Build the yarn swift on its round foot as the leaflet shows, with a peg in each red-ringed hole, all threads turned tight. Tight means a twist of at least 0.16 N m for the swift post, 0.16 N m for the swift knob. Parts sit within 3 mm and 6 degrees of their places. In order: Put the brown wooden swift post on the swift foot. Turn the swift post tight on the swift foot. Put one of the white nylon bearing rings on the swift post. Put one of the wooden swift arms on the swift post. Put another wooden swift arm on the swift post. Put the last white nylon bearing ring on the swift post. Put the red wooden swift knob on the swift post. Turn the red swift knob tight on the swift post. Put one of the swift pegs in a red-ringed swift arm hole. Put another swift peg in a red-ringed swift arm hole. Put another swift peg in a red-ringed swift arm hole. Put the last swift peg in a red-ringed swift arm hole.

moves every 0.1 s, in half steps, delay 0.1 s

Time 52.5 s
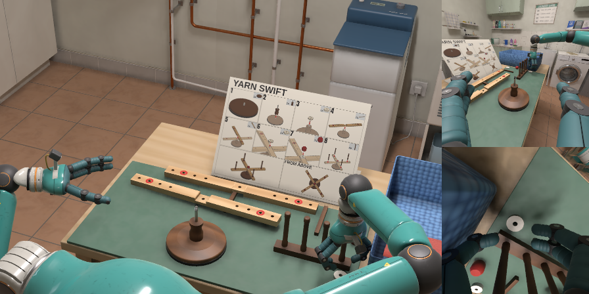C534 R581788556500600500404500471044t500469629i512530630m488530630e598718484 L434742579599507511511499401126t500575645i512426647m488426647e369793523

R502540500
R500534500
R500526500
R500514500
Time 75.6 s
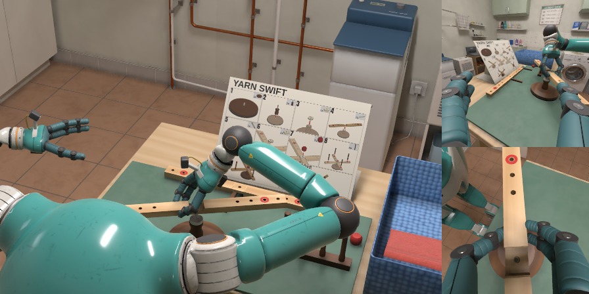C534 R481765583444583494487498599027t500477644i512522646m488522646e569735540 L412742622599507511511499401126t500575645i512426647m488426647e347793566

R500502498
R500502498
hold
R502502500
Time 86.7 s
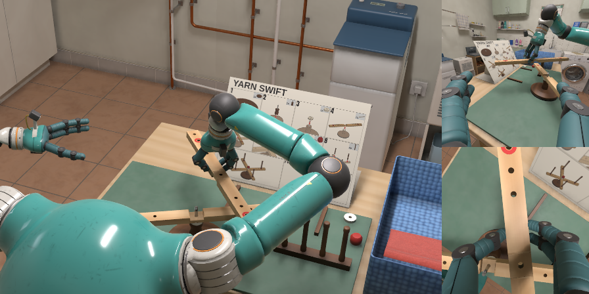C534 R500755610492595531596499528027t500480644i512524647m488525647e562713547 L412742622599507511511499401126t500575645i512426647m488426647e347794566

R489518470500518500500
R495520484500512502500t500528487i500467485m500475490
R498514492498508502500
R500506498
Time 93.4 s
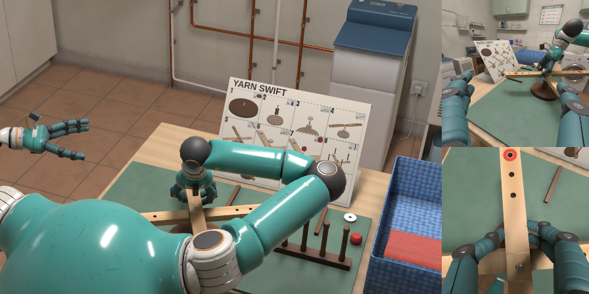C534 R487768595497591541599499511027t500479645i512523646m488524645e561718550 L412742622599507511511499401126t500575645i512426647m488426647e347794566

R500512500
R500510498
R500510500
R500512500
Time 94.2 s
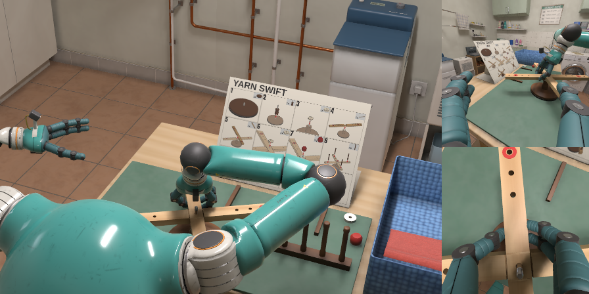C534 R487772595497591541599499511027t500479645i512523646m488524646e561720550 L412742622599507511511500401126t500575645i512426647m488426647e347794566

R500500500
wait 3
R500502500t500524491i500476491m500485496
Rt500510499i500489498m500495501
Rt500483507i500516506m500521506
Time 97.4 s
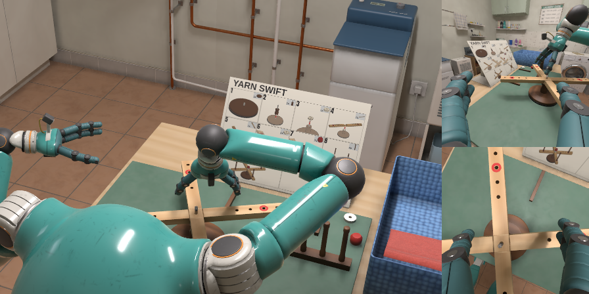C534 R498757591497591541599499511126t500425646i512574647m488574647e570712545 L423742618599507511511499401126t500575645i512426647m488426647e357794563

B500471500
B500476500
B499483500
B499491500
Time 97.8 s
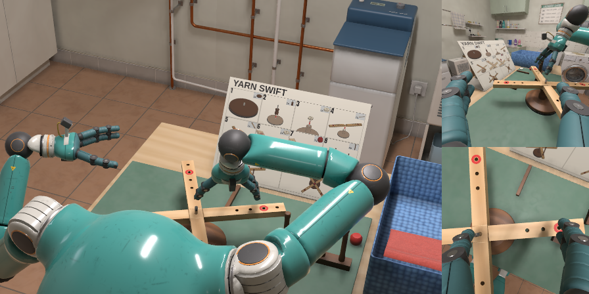C534 R510757586497591541599499511126t500425646i512574647m488574647e582712541 L435742614599507511511500401126t500575645i512426647m488426647e368794558

hold
hold
hold
hold
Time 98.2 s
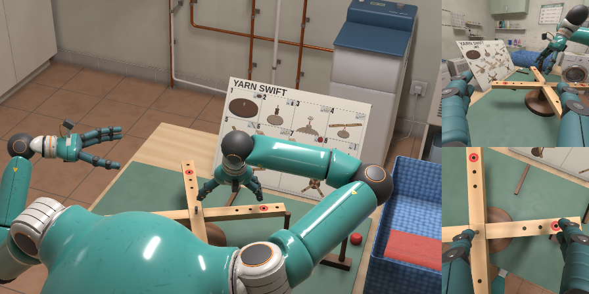C534 R510757586497591541599499511126t500425646i512574647m488574647e584712540 L435742613599507511511499401126t500575645i512426647m488426647e370794557

hold
hold
hold
R516500505498498500500t500503500i500497500m500497500
R534500511496498498500t500512500i500488500m500488500
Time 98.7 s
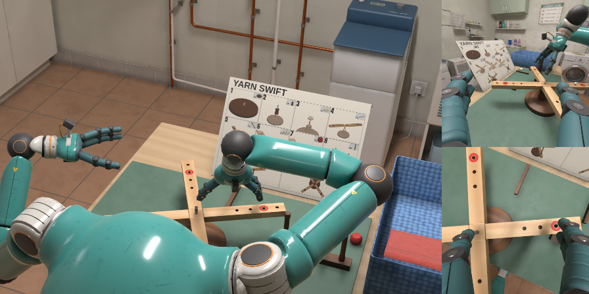C534 R511757586497591541599499511126t500425646i512574647m488574647e584712540 L435742613599507511511499401126t500575645i512426647m488426647e370794557

R547500516496498498500t500512500m500488500
R559500518494496498500t500510499i500490499m500489499
R569500521492494498500t500507499i500490499m500489499
R577500525492494496500t500506500i500489500m500488500
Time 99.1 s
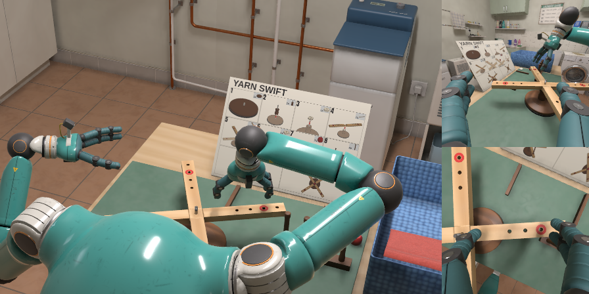C534 R521757589497592538599498513106t500438646i512561647m488561647e589713534 L435742613599507511511499401126t500575645i512426647m488426647e370794557

R579498525492496496500t500505500i500488500m500487500
R581498525492496496500t500506500i500488498m500487496
R579498527492494496500t500507500i500488494m500488492
R579500527492494498500t500508500i500487488m500487485
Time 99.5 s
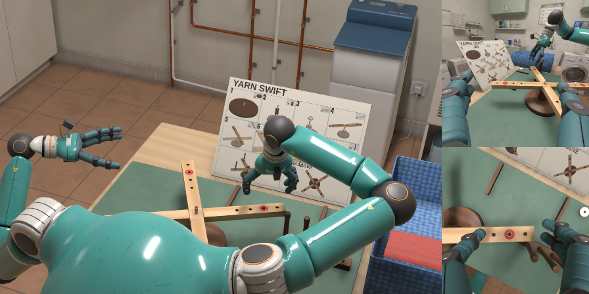C534 R538757594499595532598496517085t500445646i512548646m488546646e594714527 L435742613599507511511499401126t500575645i512426647m488426647e370794557

R581500527492494498500t500509499i500487486m500489488
R581500525492494496500t500509495i500496493m500496493e507496486
R581500525492494496500t500510491i500497495m500497497
R579498525494496496500t500510488i500498498
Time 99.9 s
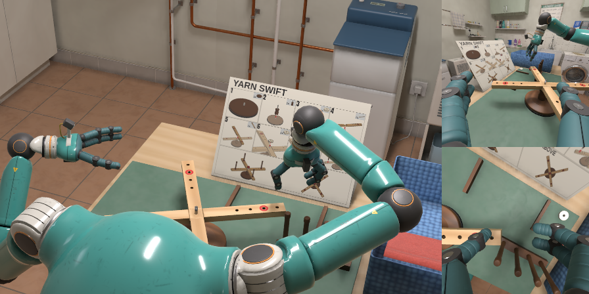C534 R556757600499597525597495522059t500455644i512532633m488531632e596714523 L435742613599507511511499401126t500575645i512426647m488426647e370794557

R579498525494496498500t500512491i500499499m500499499
R579500527492494498500t500512498i500493497m500493498
R581502527492494496500t500499500i500499499m500499500
R577504527492494496500t500498497m500501501
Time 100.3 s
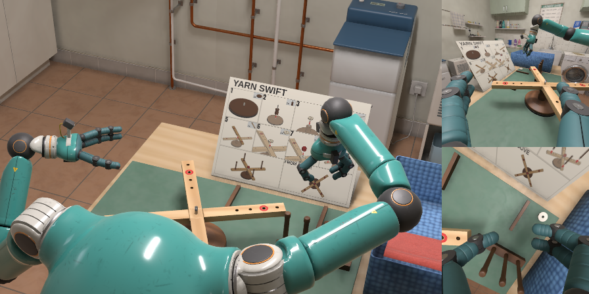C534 R573757606500598520596495526043t500469633i512530631m488529630e595715524 L435742613599507511511500401126t500575645i512426647m488426647e370794557

R575514525490494496500t500499496i500502501m500502501
R571528525490492496500t500506498i500495499m500495499
R555548520490492496500t500499500i500501500m500501500
R540568513490494496500t500503498i500498500m500499500
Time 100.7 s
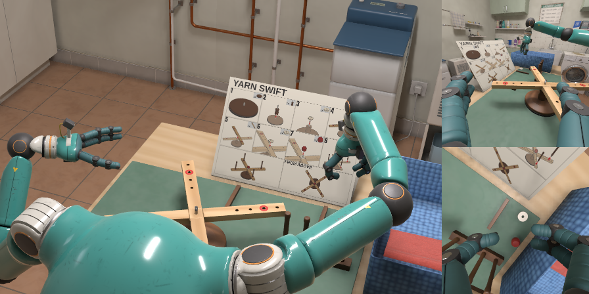C534 R590760611502599512595495532042t500470630i512529630m488528630e592717530 L435742613599507511511499401126t500575645i512426647m488426647e370794557

R520578507492494498500t500498499i500503501m500503501
R508576502492494498500
R502566502494496498500m500502500
R498558502494496498500
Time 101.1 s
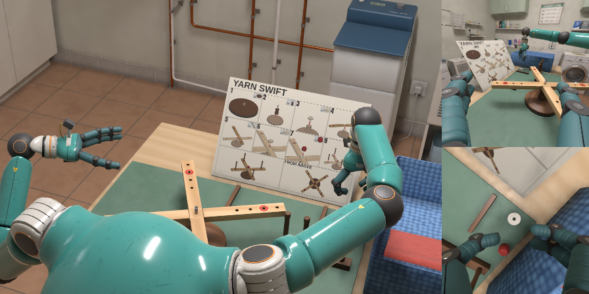C534 R595776613503600505593495537042t500470630i512529631m488529631e590723535 L435742613599507511511499401126t500575645i512426647m488426647e370794557

R498544500
R500532500498498500500
R502514500
hold
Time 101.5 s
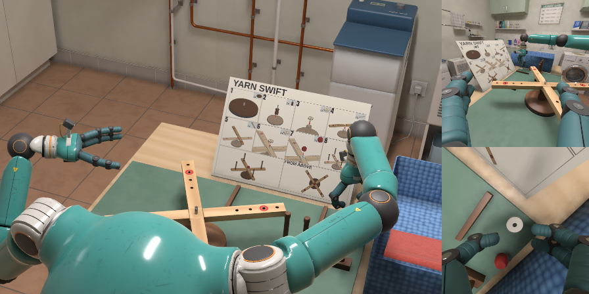C534 R595786613504600502592496539043t500469630i512530631m488530631e589728537 L435742613599507511511499401126t500575645i512426647m488426647e370794557

R498500500
hold
R500504500
R502516498
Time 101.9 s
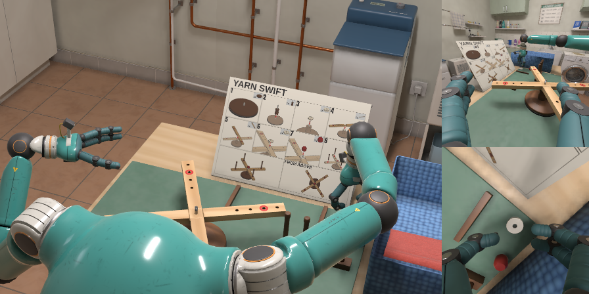C534 R595786613504600502592496539043t500469630i512530631m488530631e589728537 L435742613599507511511499401126t500575645i512426647m488426647e370794557

R500532496498500498500
R500536496
R500536498
R500530498
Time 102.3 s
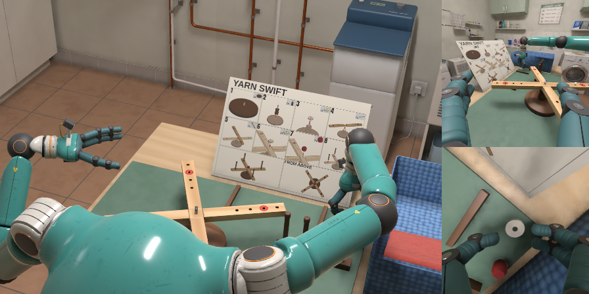C534 R595792612505600501592495539043t500469630i512530631m488530631e589730537 L435742613599507511511499401126t500575645i512426647m488426647e370794557

R500522500
R500512500
hold
hold
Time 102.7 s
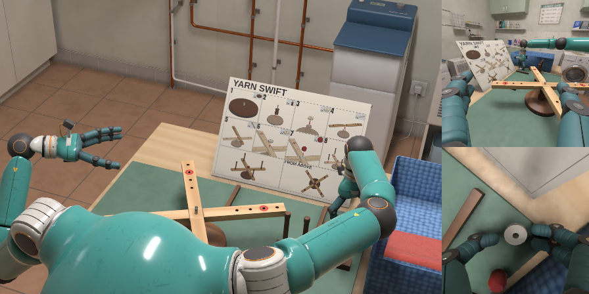C534 R595797612505600501592495539043t500469630i512530631m488530631e589733537 L435742613599507511511499401126t500575645i512426647m488426647e370794557

hold
R500502500
R500508500
R500510500t500507500i500495500m500495500
hold
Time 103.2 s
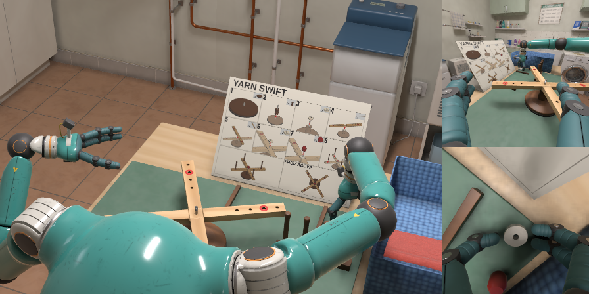C534 R595798612505600501592495539043t500469630i512530631m488530631e589733537 L435742613599507511511499401126t500575645i512426647m488426647e370794557

R500502500502502500500i500495500m500495500
Ri500495500m500495500
R502502500500500500500i500495500m500495500
Rt500496500i500495500m500495500
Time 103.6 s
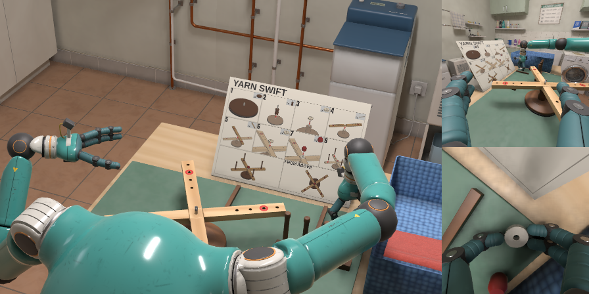C534 R595798612504600502592495538030t500476629i512523631m488524630e589733536 L435742613599507511511499401126t500575645i512426647m488426647e370794557

Rt500496500i500495500m500495500
R500504500i500495500m500495500
Ri500495500m500495500
R500504500i500498500m500499500
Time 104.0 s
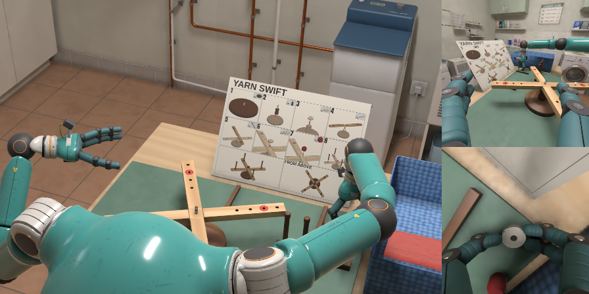C534 R596799612504600502592495539028t500473629i512518631m488518631e589734536 L435742613599507511511499401126t500575645i512426647m488426647e370794557

R500506500t500505500i500499499m500499499
Rt500508498i500497498m500497498
Rt500510497i500495497m500495497
R500506502
Rt500509498i500493497m500493497
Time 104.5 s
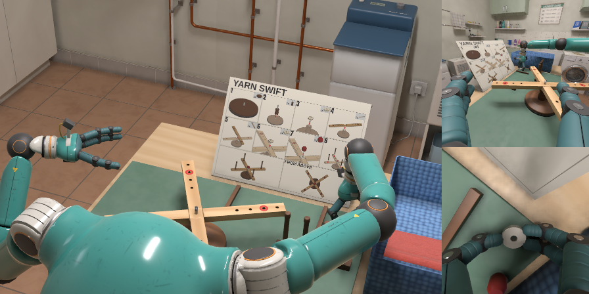C534 R595799612504600502592495539025t500475628i512518630m488518630e589734536 L435742613599507511511499401126t500575645i512426647m488426647e370794557

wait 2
R502482500
R502456500
R500424502500498500500
R498404500500496500500
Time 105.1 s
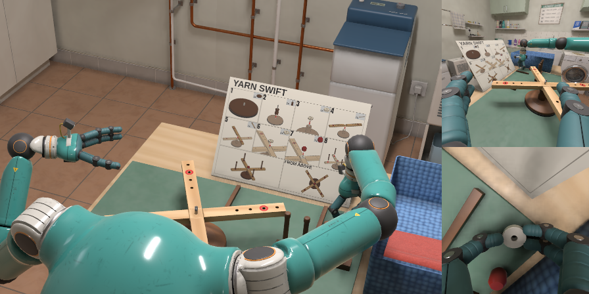C534 R596794612504600502592495539025t500476629i512518631m488518631e589732536 L435742613599507511511499401126t500575645i512426647m488426647e370794557

R496394498500494500500
R490394496500494500500
R464406491500492500500
R437424482500492500500
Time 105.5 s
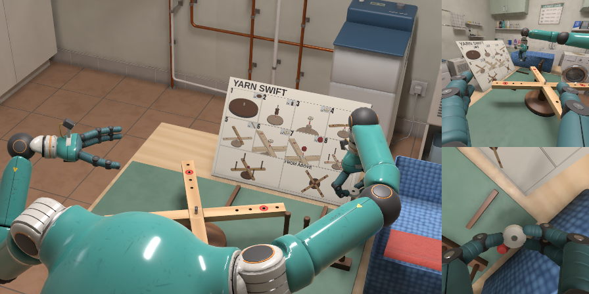C534 R594772612504600502591495542025t500476629i512518631m488518631e589722536 L435742613599507511511500401126t500575645i512426647m488426647e370794557

R413454473498492500500
R401482470498494500500
R395496468498494500500
R393500468498494502500
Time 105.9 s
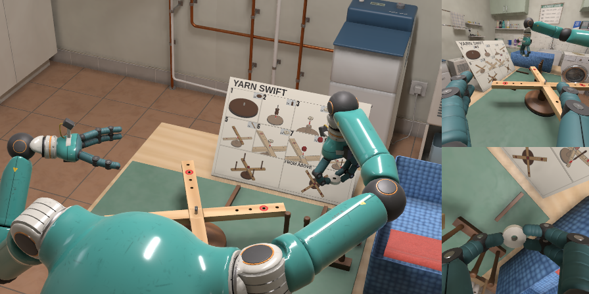C534 R577761607505600502588495547025t500476629i512518631m488518631e590717533 L435742613599507511511499401126t500575645i512426647m488426647e370794557

R393500468500494502500
R393502468500494502500
R393500468498494502500e483492521
R393500468498494500500
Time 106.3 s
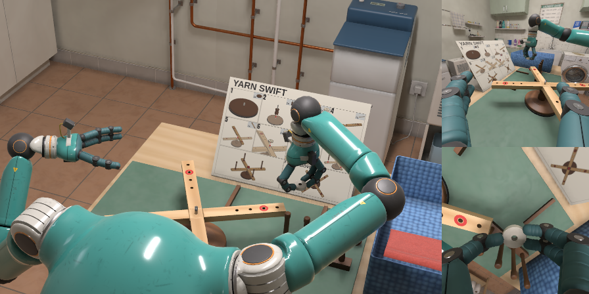C534 R554761599504600503586495551025t500476629i512518631m488518631e589717535 L435742613599507511511499401126t500575645i512426647m488426647e370794557

R393500468500494500500
R393502468500494502500
R395500470500494502500
R393500470498494500500
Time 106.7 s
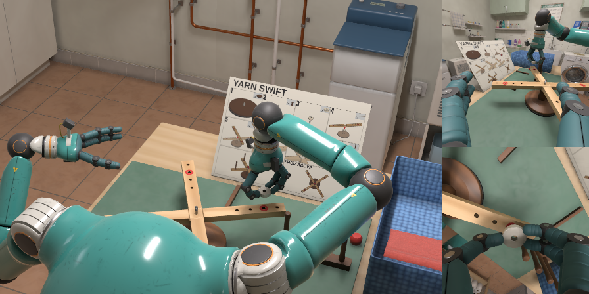C534 R530761592504600503583495555025t500476629i512518631m488518631e583715542 L435742613599507511511499401126t500575645i512426647m488426647e370794557

R393500468498494500500
R395500468500494502500
R403500470500494502500
R415504475500494500500
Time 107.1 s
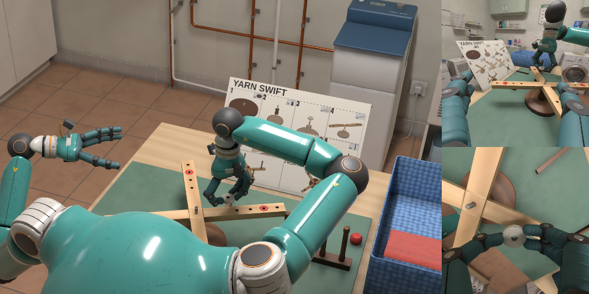C534 R507761585504600503581495559025t500476629i512518631m488518631e572715552 L435742613599507511511499401126t500575645i512426647m488426647e370794557

R439508482500496500500
R462510489
R482508495
hold
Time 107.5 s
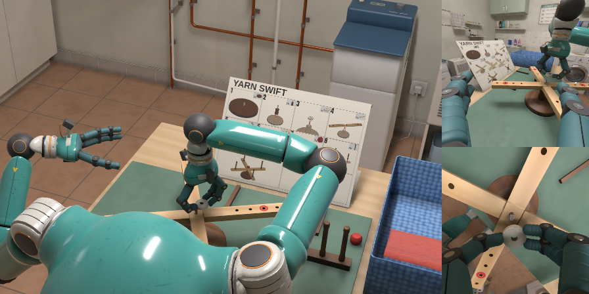C534 R493763581504600503579495561025t500476629i512518631m488518631e562714558 L435742613599507511511499401126t500575645i512426647m488426647e370794557

R498502500
hold
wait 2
R500500502
R498502506
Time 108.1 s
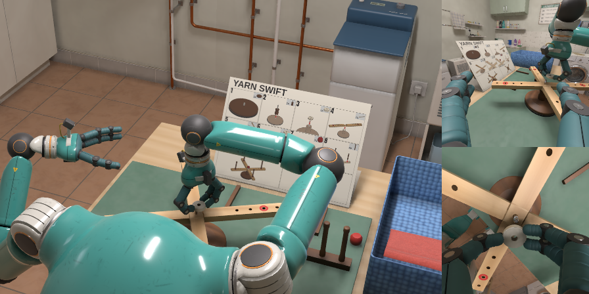C534 R492763580504600503579495561025t500476629i512518631m488518631e561715559 L435742613599507511511499401126t500575645i512426647m488426647e370794557

R496502510
R496504510
R496504510
R496504510
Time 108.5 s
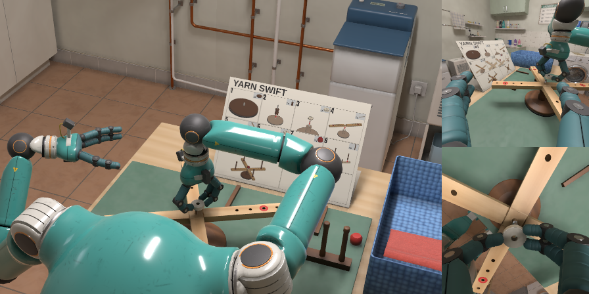C534 R491764582504600503579495561025t500476629i512518631m488518631e560715559 L435742613599507511511499401126t500575645i512426647m488426647e370794557

R496502510
R496504510
R496506508
R498508504
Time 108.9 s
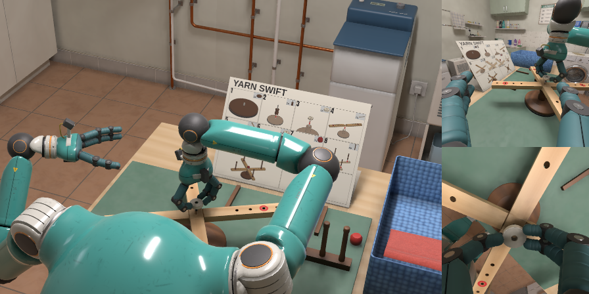C534 R490765584504600503579495561025t500476629i512518631m488518631e559716560 L435742613599507511511499401126t500575645i512426647m488426647e370794557

R502510500
R502510498
R500508500
R498508500
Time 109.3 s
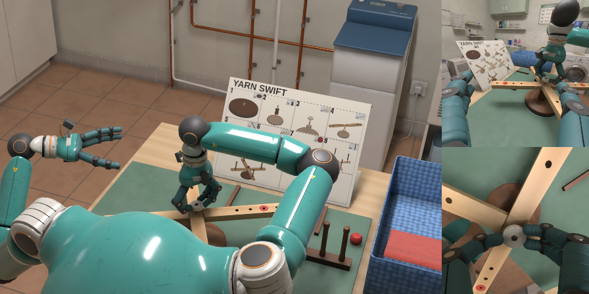C534 R490767585504600503579495561025t500476629i512518631m488518631e559717560 L435742613599507511511499401126t500575645i512426647m488426647e370794557

R500510500
R500510500
R500510500
R500512500
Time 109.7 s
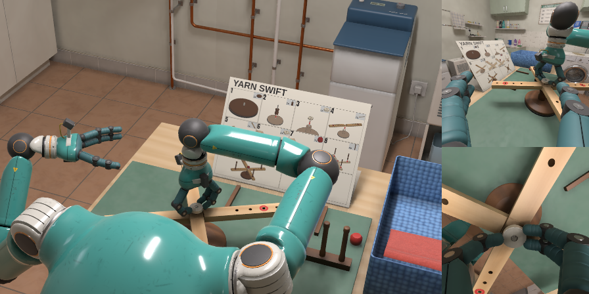C534 R490769585504600503579495561025t500476629i512518631m488518631e559718560 L435742613599507511511499401126t500575645i512426647m488426647e370794557

R500512500
R500510500
R500508500
hold
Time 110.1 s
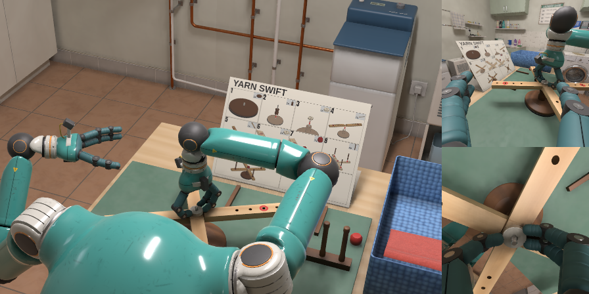C534 R490771585504600503579495561025t500476629i512518631m488518631e559719560 L435742613599507511511499401126t500575645i512426647m488426647e370794557

hold
Rt500507497i500493497m500493497
Rt500503499i500497499m500497499
Rt500499500i500501500m500501500
Rt500498500i500502500m500502500
